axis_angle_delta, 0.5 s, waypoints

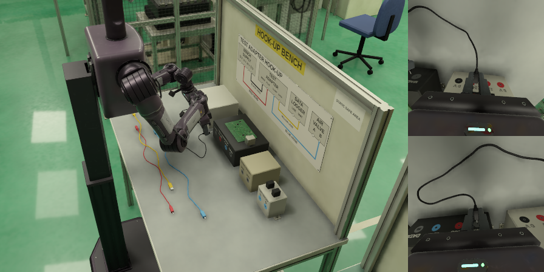R 435 89 69, 21 -1 -98, 4 100 -1, 11. L 431 267 95, 20 1 -98, -4 100 0, 11. Base. Camera -128 -1338 1237, 29 74 -61, 93 -36 0

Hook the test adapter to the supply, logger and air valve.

right position: 0.1 -0.1 -1.0; rotation: 0.27 -0.07 0.96 1.9; gripper: 0.0
left position: 0.2 -0.2 0.0; rotation: -0.01 0.06 -1.00 1.9; gripper: 0.0
base: 0.0 0.0 0.0
